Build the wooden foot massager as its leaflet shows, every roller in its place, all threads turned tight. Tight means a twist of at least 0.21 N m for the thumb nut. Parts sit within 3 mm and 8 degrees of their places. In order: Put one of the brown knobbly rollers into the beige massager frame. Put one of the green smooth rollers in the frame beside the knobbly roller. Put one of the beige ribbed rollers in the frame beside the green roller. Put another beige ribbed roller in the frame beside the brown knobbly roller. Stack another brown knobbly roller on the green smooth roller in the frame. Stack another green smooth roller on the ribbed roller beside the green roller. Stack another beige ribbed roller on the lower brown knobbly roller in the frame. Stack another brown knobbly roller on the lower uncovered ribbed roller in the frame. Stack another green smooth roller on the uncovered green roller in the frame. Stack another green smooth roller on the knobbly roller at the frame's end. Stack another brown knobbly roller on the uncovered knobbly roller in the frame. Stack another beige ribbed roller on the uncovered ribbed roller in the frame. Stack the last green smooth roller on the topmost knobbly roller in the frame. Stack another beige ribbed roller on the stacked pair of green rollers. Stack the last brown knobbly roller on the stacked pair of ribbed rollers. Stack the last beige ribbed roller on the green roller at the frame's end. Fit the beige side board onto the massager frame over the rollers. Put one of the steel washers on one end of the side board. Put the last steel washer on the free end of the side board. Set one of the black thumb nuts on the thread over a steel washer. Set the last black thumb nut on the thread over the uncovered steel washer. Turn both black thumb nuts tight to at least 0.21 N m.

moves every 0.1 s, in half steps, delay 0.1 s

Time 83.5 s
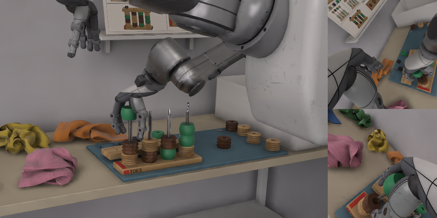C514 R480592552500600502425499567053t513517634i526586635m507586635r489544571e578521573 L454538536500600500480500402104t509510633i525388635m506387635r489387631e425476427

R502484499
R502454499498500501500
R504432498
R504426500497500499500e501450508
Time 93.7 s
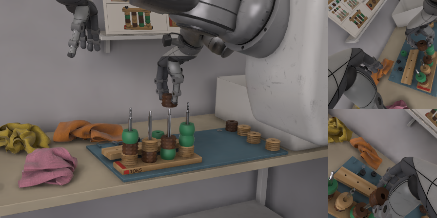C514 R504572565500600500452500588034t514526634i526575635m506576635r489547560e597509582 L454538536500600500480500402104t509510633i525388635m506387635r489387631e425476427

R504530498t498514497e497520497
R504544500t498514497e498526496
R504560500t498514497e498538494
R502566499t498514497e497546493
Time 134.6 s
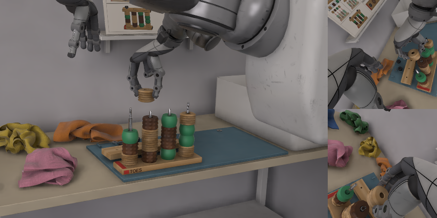C514 R488567560505600507417500556033t514526634i526575635m507574635r488547560e587499579 L454538536500600500480500402104t509510633i525388635m506387635r489387631e425476427

R470506465501496502500t500515497
R489504485t500515497
Rt500515497
Rt500515496
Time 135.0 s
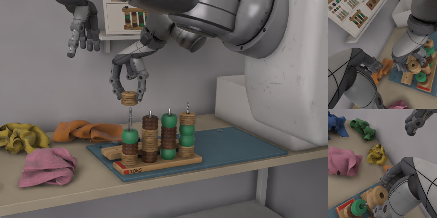C514 R480568552505600508415500553033t514525634i526575635m507574635r488547560e578500575 L454538536500600500480500402104t509510633i525388635m506387635r489387631e425476427

Rt500515496
Rt500515496
R502500499t500515497
R504514500t500515497
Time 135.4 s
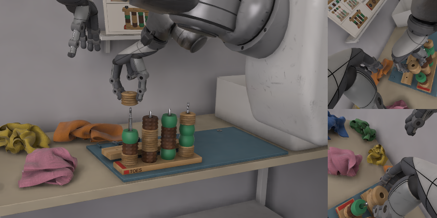C514 R480568552505600508415500553033t514526634i526575635m507574635r488547560e578500575 L454538536500600500480500402104t509510633i525388635m506387635r489387631e425476427

R507530501498500501500t500515497
R507538501t500515497
R504536500t500515497
R502528499t500515497
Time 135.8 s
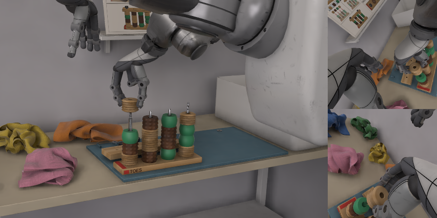C514 R480573552505600507415500553033t514525634i526575635m507574635r488547560e578504576 L454538536500600500480500402104t509510633i525388635m506387635r489387631e425476427

R503526497t500515496
R503536497t500515496e491522495
R504548498t500515496
R503536501t500515497
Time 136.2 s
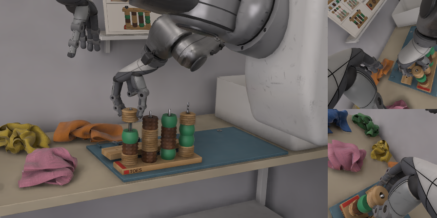C514 R480580552504600507415500553033t514525634i526575635m507574635r488547560e578509575 L454538536500600500480500402104t509510633i525388635m506387635r489387631e425476427

R502514499t500515497
Rt500515497
Rt500515496
Rt500515496
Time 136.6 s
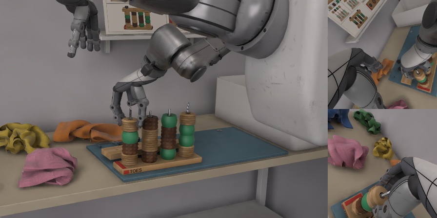C514 R480585552504600507415500553033t514525634i526575635m507574635r488547560e578512575 L454538536500600500480500402104t509510633i525388635m506387635r489387631e425476427

Rt500515497
Rt500508499i500496499m500497499
Rt500500501i500500501m500499500
R505480507500502500500t500499500i500501500m500501500
R508450518500506500500
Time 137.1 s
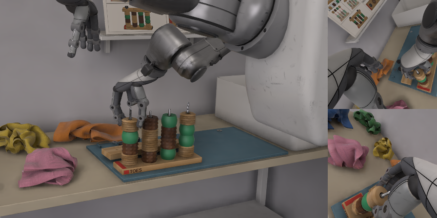C514 R480585552504600507415500553035t514524634i526576636m507574635r488547560e578512575 L454538536500600500480500402104t509510633i525388635m506387635r489387631e425476427

R513434542498512501500t500500499i500501499m500501499
R517442571496520500500t500499500i500501500m500502500e528460514
R522476588494524500500t499496500i500505500m500506500r500498504e530478514
R522512593494524500500t499493500i500508500m500509501r501497507
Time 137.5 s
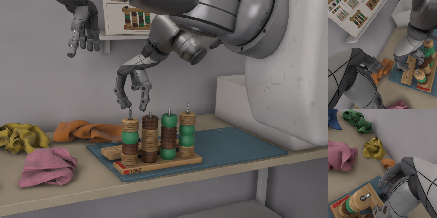C514 R482575561505600505420501560037t514523634i526577635m507576635r488547560e582505577 L454538536500600500480500402104t509510633i525388635m506387635r489387631e425477427

R522548584496526500500t498490500i500510500m500511501r501497507
R521576569496526500500t498489500i500511500m500511500r500499506
R514586553496526502500m500508500r500500504
R511596537495526504500r500500503e493570490
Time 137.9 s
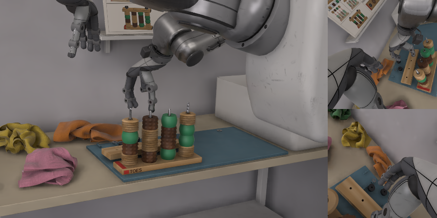C514 R486583578506600499432504573059t512513634i526588635m507588636r489544568e587510579 L454538536500600500480500402104t509510633i525388635m506387635r489387631e425476427

R509594522497522503500t500499500
R507580512499518503500
R504552505498512501500
R503524501
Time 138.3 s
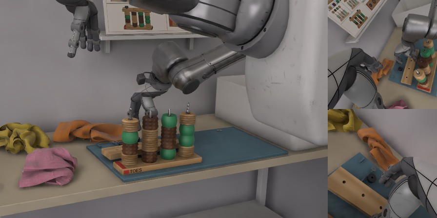C514 R487602584504600496445506583067t512509634i526592635m507592635r489544571e586523576 L454538536500600500480500402104t509510633i525388635m506387635r489387631e425476427

R502504499
hold
hold
R504514498503500503500t501503500i500496500m500496500
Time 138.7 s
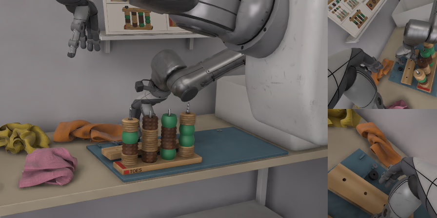C514 R488605584504600495447506584067t512509634i526592635m507592635r489544571e585526576 L454538536500600500480500402104t509510633i525388635m506387635r489387631e425476427

R504530498504500505500t501507500i500493500m500493500
R504534498503500503500t502509500i500490500m500490500
R502524499t502510500i500489500m500490500
R502514499t501504500i500501500m500498500
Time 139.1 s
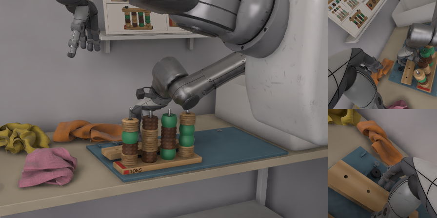C514 R488610584502600497447504584054t513515634i526585635m507586636r489544571e586530575 L454538536500600500480500402104t509510633i525388635m506387635r489387631e425476427

R504506498t501510499i499497500m499496499r500500499
Rt502522496i499492498m499492497r500500497
Rt502529494i498485498m499486496
Rt502528494r500500497
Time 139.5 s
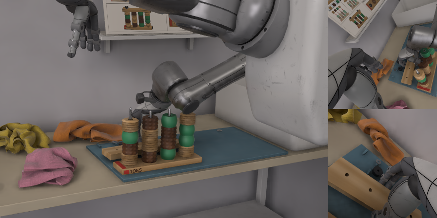C514 R488612584502600497447503584051t513517634i526584635m507584635r489544570e585531574 L454538536500600500480500402104t509510633i525388635m506387635r489387631e425476427

Rt502529493i499484497m500484496r500500497
Rt502529493i499484497r500500497
R504492498t502529493r500500497e494490500
R504460494t502530493r500501497e499470509
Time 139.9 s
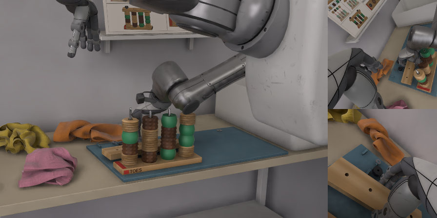C514 R488612584502600497447503584050t513517634i526583635m507583635r489544566e585531574 L454538536500600500480500402104t509510633i525388635m506387635r489387631e425476427

R507424491500502500500t502530493m499485496r500501497e504452516
R511398485500504500500t502530493e508440518
R512386477497504499500t502530493r500501498e507432517
R515386470497504499500t502530493e508432514
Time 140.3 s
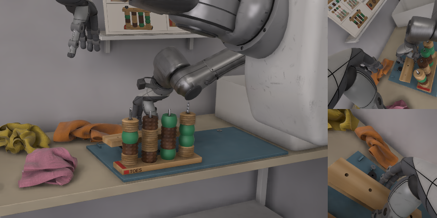C514 R489600583502600497448503585050t513517634i526583635m507583635r489545562e587523577 L454538536500600500480500402104t509510633i525388635m506387635r489387631e425476427

R521390463499504498500t502530493r500501499e505434511
R524396455499504498500t502530493r500501499e506436508
R527398450t502530493e505436507
R528398447497504499500t502530493
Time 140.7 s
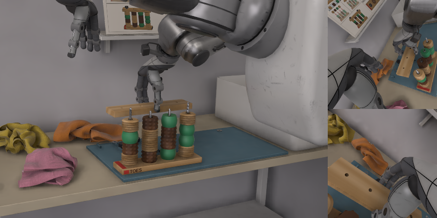C514 R492578575502600496450504587050t513517634i526583635m507583635r489546561e589509580 L454538536500600500480500402104t509510633i525388635m506387635r489387631e425476427

R528402447t502530493
R524422455499502498500t502530493
R520446461498502496500t501530493
R514472477t501530493
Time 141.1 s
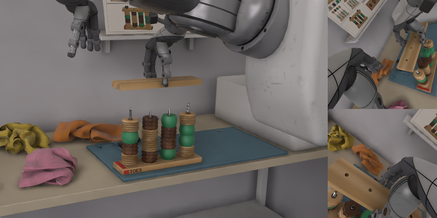C514 R497559565501600496452505588050t513517634i526583635m507583635r489546560e591498580 L454538536500600500480500402104t509510633i525388635m506387635r489387631e425476427

Rt501530493
Rt501530493
Rt501530493
R504500498t501530493
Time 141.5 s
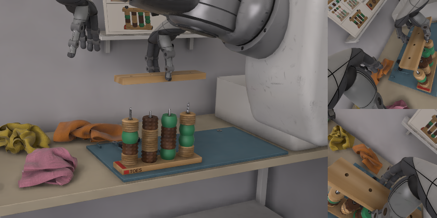C514 R499556562503600495453506588050t513517634i526583635m507583635r489546560e591496580 L454538536500600500480500402104t509510633i525388635m506387635r489387631e425476427

R503524497503500501500t501530493
R504550498503502503500t501530493e493532499
R502562499t501530493
R502556499501500502500t501530493
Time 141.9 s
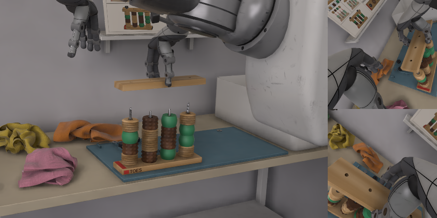C514 R499561562502600496453505588050t513517634i526583635m507583635r489546560e590499580 L454538536500600500480500402104t509510633i525388635m506387635r489387631e425476427

R504546498t501530493
R504532498t501530493
R504522498t501530493
R504516498t501530493
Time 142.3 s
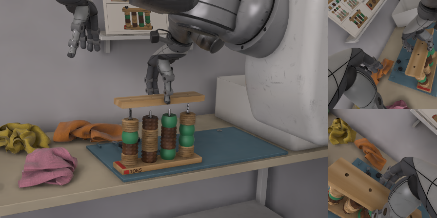C514 R498571562502600496453504588050t513517634i526583635m507583635r489546560e590506580 L454538536500600500480500402104t509510633i525388635m506387635r489387631e425476427

R504510498t501529493
Rt501529493
Rt501530493
Rt501530493
